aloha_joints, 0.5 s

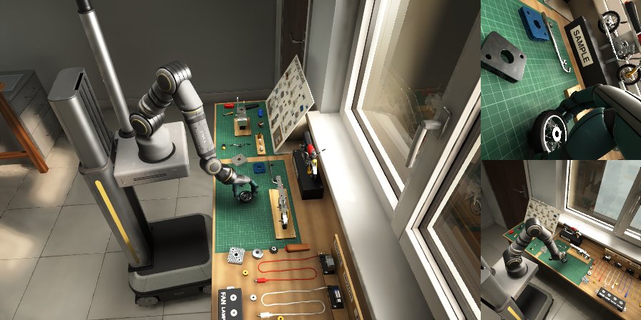R joints 35 32 -12 130 -64 -34 8, 375 -225 28, 7 -24 -97, 97 23 2, 50, tips 13 8 105, 20 71 105, 5 71 105. Torso joints 527. Base. Camera 249 -1055 998, 10 72 -68, 98 -18 -5
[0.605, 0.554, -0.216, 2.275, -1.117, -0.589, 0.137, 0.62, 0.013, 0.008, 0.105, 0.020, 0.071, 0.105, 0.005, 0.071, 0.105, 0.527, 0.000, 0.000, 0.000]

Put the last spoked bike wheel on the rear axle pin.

[0.743, 0.567, -0.144, 2.293, -0.980, -0.719, 0.545, 0.44, 0.014, 0.028, 0.101, 0.020, 0.059, 0.104, 0.005, 0.059, 0.103, 0.527, 0.000, 0.000, 0.000]
